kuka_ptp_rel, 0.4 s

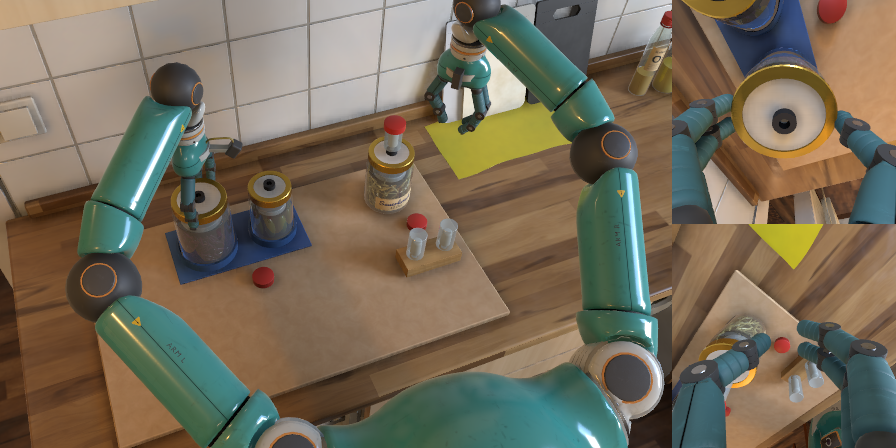R joints 145 53 -85 50 -72 111 -18, 620 -203 199, -1 -1 -100, -65 -76 1, 24, tips 0 -21 145, 12 20 147, -12 20 147. L joints 136 69 -77 72 -75 109 -163, 586 270 156, 0 0 -100, -95 32 0, 87, tips 0 54 145, 12 -51 146, -12 -51 146. Torso joints 326. Base. Camera -211 270 1021, 61 -19 -77, -27 -96 2

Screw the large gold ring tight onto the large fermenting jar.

R: PTP_REL {A1 0.01, A2 0.03, A3 0.01, A4 0.06, A5 0.01, A6 0.00, A7 0.03}
R: GRIP(23.8)
L: PTP_REL {A1 0.02, A2 0.23, A3 0.15, A4 0.35, A5 -0.06, A6 -0.20, A7 -0.29}
L: GRIP(96.4)
L: SET_thumb({thumb_x 0.0, thumb_y 9.9, thumb_z -0.2})
L: SET_index({index_x 0.0, index_y -8.7, index_z -0.2})
L: SET_middle({middle_x 0.0, middle_y -8.7, middle_z -0.2})
